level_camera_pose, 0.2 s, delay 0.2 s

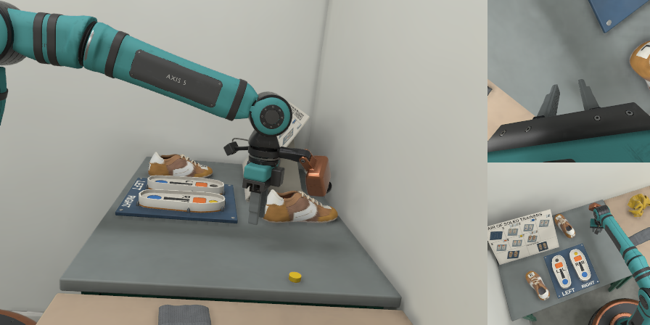R 62 322 818, 0 100 1, 33 0 94, 37. Camera 394, 2 24 97, 99 -10 0
R515580454500600501533500594037

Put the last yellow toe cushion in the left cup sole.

R530584428499600500531500595037
